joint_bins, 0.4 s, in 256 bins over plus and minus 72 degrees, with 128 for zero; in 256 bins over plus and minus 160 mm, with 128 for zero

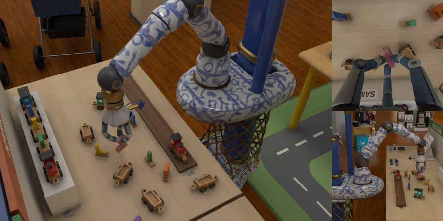R joints -29 34 -16 89 11 58 -48, 545 156 932, 0 1 -100, 54 84 1, 14, tips 0 -13 145, 16 8 147, -12 6 145. Torso joints 505. Base. Camera 765 905 1796, -34 -63 -70, -88 47 0

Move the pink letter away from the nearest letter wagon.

117 124 110 139 141 123 186 1 128 128 128 128 128 128 127 128 129 128 128 128 128
